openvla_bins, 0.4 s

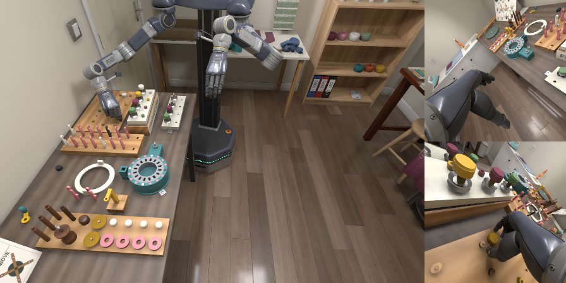R -480 -128 1158, -1 69 72, 61 58 -55, 26, tips 14 18 124, 15 75 125, 7 44 74, -10 40 66, -22 39 60. L 1 -230 959, -1 69 72, 27 -69 67, 96, tips 15 12 123, 21 -106 124, 4 -106 125, -13 -107 122, -28 -104 102. Base. Camera 1629, 1 -69 -72

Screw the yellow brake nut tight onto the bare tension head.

128 128 128 128 128 128 51 129 132 128 128 124 128 128 128 128 128 128 128 128 128 128 128 128 128 128 128 128 255 128 128 128 128 128 128 128 128 128 128 128 128 128 128 128 128 128 128
